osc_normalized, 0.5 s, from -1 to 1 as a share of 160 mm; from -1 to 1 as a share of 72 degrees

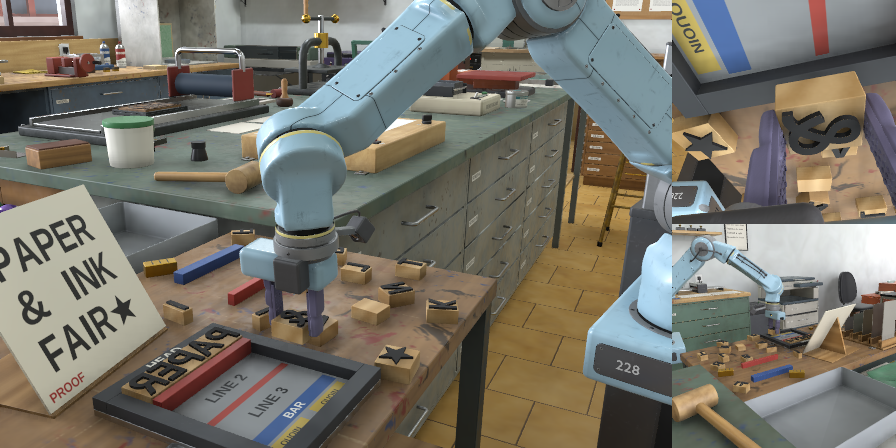R 546 -304 63, -8 -1 -100, 18 -98 0, 41. Base. Camera 1044 132 388, -74 -60 -30, -63 78 0

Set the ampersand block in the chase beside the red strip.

[0.174, -0.065, -0.048, 0.000, 0.000, 0.000, 0.03, 0.000, 0.000, 0.000]
